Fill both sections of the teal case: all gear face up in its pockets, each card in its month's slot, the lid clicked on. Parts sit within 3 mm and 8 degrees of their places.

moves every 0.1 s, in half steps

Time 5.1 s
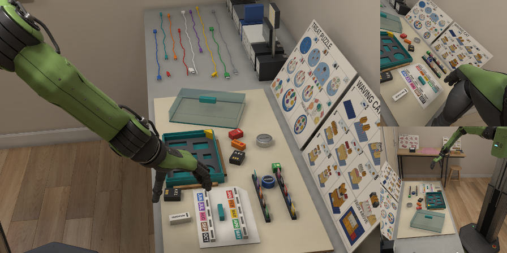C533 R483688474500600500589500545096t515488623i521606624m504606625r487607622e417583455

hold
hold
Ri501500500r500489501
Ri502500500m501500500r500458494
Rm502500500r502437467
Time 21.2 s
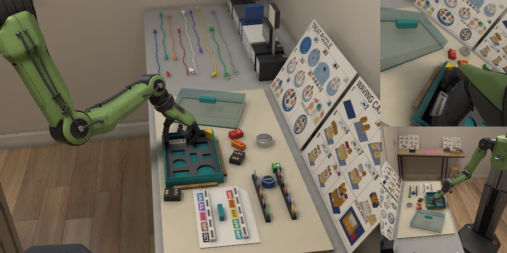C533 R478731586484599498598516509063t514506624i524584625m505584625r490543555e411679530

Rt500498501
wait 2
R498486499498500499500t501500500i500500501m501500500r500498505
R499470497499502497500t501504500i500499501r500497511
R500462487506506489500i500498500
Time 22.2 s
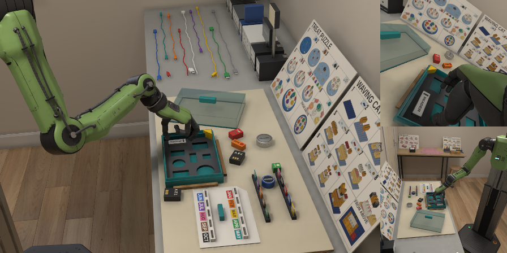C533 R479721575499600506600501502056t515511625i524582625m506582626r490541565e409674512

R498490397501506485500t500499500i500501500m500502500r500499501
R495494399497502490500t500499500
R495498401494500494500
R493506400492500497500
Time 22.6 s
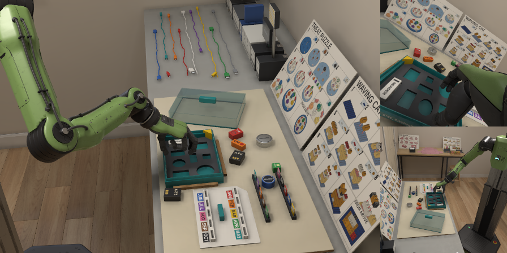C533 R478720554507600505600493500058t515511625i524583625m506583625r490540566e412658488

R493512400491500501500
R490524403492502504500
R488532409495506507500
R484534424497508508500
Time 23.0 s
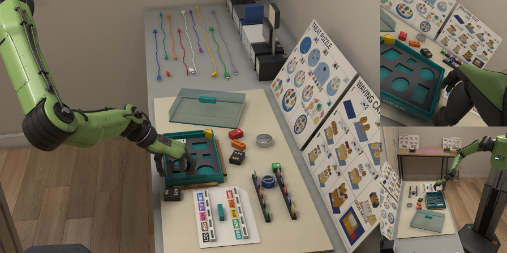C533 R476724533504600501600496499058t515510625i524583625m506584625r490540566e418640476

R486528444498508506500
R490518467499506504500
R495508483
hold
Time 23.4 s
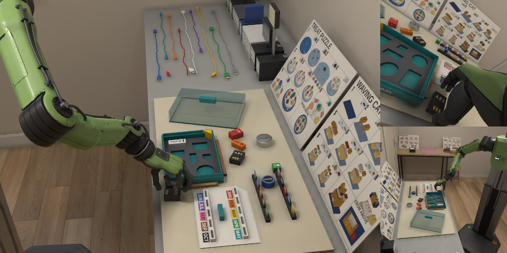C533 R474728525501600500600499495058t515510625i524583625m506584625r490540566e418637474

R500500500500500500500
hold
hold
R499510502
R499518502
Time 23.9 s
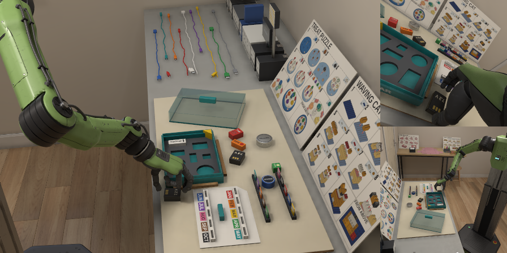C533 R474729525501600500600499495058t515510625i524583625m506584625r490540566e417638475

R499520502
R500514500500500500500
R500512500
R500508500500500500500
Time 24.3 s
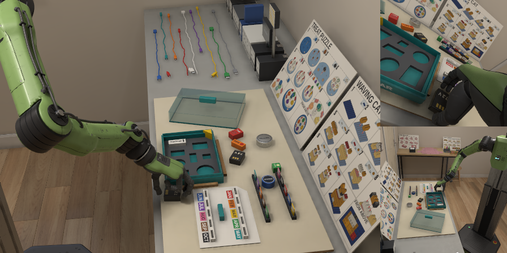C533 R474733525500600500600500495058t515510625i524583625m506584625r490540566e414642476

R500504500
hold
hold
Rt500505500i500495500m500495500
hold
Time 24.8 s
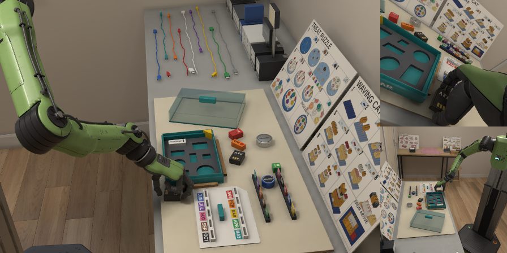C533 R474733525500600500600500495053t515513625i524580625m506581626r490540566e414643476

Ri500495500m500495500
Rt500504500i500495500m500495500
Rt500504500i500495500m500495500
Rt500504500i500495500m500495500
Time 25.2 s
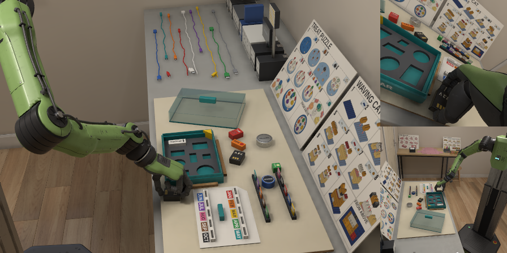C533 R474733525500600500600500495045t515516625i524575625m506576626r490540566e414643476

Rt500503500i500499500m500499500
Rt501509499i499497500m500497499r500501498
Rt501515498i499495499m500495498r500500497
Ri499494499m500493498r500500497
Rt501516497i499491498m500491498r500500497
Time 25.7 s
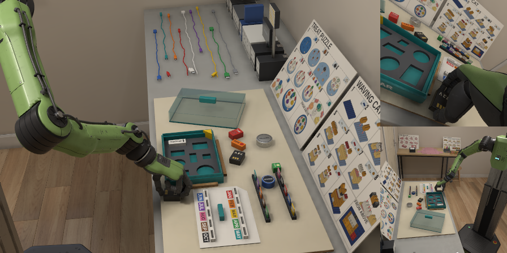C533 R474733525500600500600500495043t515517625i523575626m506575625r490540564e414643476

R499500502r500500497
Rr500500497
Ri500492499r500500497
R500500500
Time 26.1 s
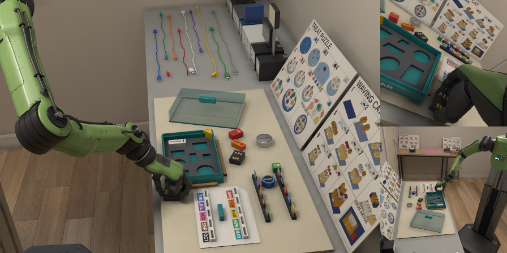C533 R474733525500600500600500495042t515517625i524574625m506574625r490540560e413643476

R500494500r500501497
R500484500
R500470500
R500456500501500498500r500501499
